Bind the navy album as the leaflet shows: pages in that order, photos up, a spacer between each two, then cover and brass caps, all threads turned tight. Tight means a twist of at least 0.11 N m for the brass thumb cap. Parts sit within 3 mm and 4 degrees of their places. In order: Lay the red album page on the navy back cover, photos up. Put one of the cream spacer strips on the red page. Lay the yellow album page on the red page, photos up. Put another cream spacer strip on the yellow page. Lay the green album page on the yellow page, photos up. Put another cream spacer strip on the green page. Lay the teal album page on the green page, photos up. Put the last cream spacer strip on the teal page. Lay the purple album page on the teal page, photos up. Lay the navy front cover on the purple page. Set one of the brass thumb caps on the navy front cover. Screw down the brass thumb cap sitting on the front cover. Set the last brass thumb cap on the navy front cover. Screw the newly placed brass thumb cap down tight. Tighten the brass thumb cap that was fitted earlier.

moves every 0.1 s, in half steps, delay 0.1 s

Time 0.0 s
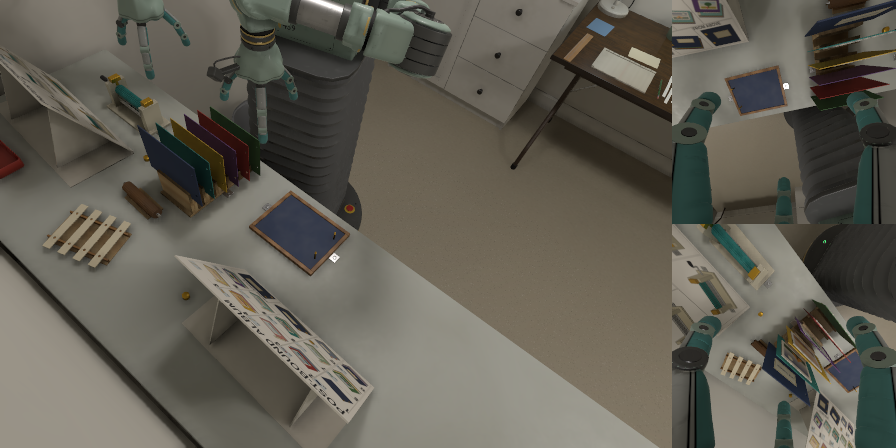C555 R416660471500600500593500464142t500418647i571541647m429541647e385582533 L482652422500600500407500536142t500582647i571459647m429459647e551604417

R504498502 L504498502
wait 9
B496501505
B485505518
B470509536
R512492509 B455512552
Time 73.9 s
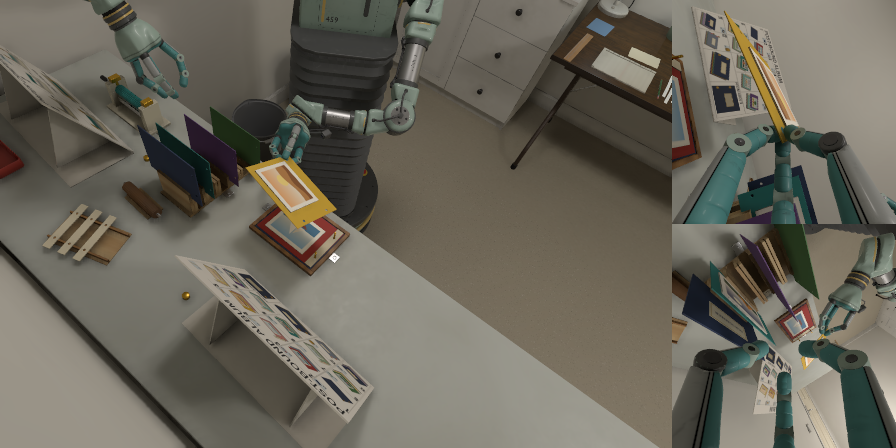C555 R429667448548585480585449487039t500472646i524514646m476514646e394644523 L495702433485483403532406511000t500507646i505495646m495496646e574707488

R407542552525536527500 L526588499535488476500e501516514
R406540548525536527500 L522582501529490479500e497514514
R404540543525534529500 L516572501521492485500
R402540541525534529500 L510560500514494491500
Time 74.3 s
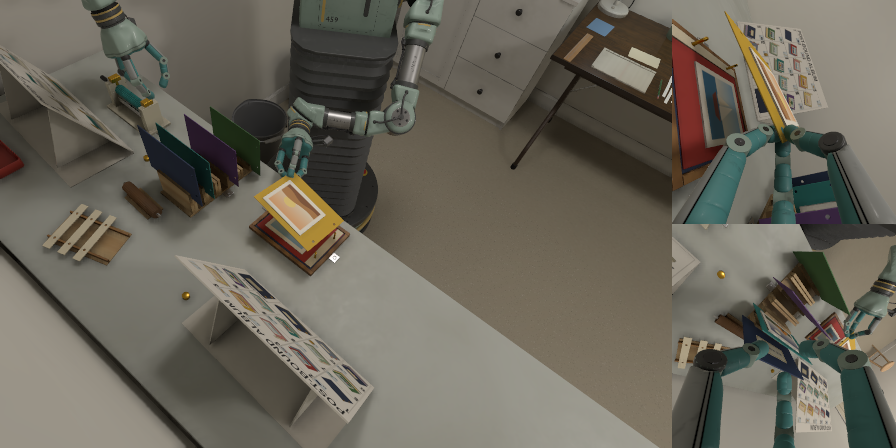C555 R414674455532593484586464465039t500472646i524514646m476514646e392644530 L499716432490503401519402495000t500507646i505495646m495496646e575710491

R400542539525534531500 L506546502
R398542535523534531500 L504530502
R402540531521530531500 L504516502
R411536526519528529500
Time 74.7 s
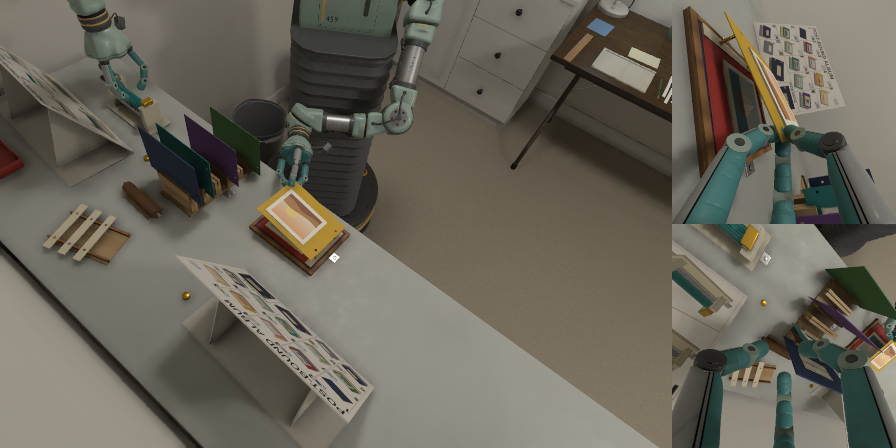C555 R397681461514599492582483446039t500472646i524514646m476514646e391643533 L500724432492508401517402491000t500507646i505495646m495496646e574712493

R427528521515522523500
R445520513511516519500
R468510508
R486504505504504506500
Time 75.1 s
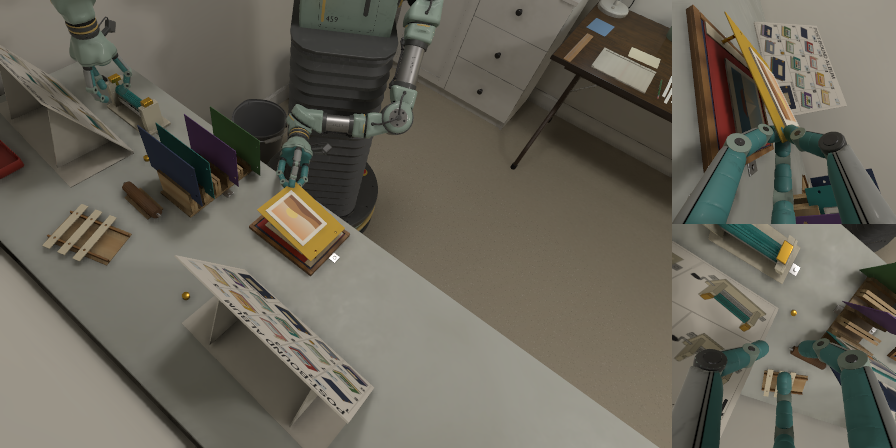C555 R385686464502600499577498436039t500472646i524514646m476514646e391644533 L500724432492508401517402491000t500507646i505495646m495496646e575712493

hold
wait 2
L500498502500500498500
L500498504
L498500504500498496500
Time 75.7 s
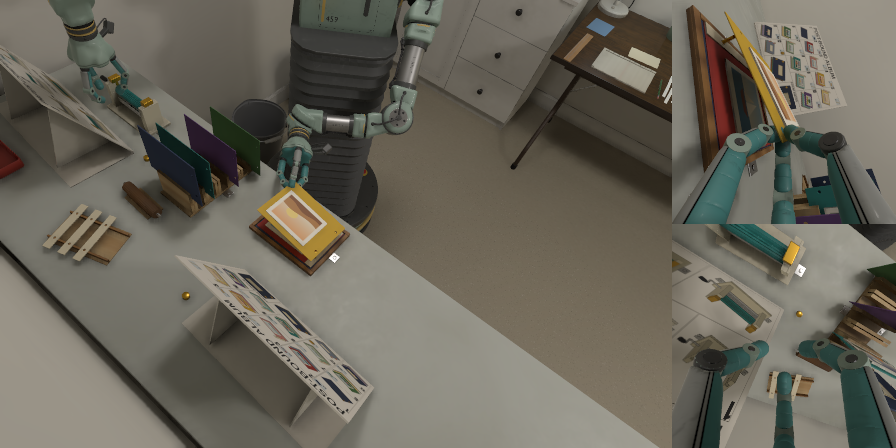C555 R384686464500600500576500435039t500472646i524514646m476514646e391644533 L500725432492508401516402491000t500507646i505495646m495496646e575712493

L498500506498498494500
L498500506498498494500
hold
L500498504
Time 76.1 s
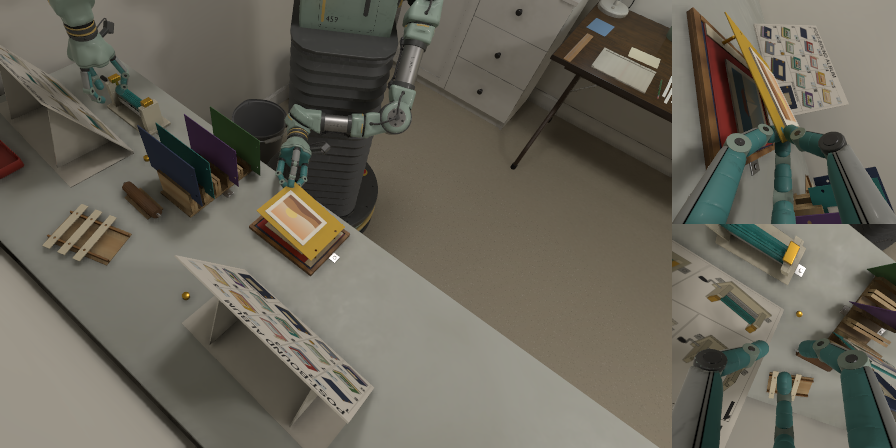C555 R384686464500600500576500435039t500472646i524514646m476514646e391644533 L499725432493508401513401491000t500507646i505495646m495496646e573712494

L502498502500500498500
L502498502
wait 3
L502500504
L502502504500498502500
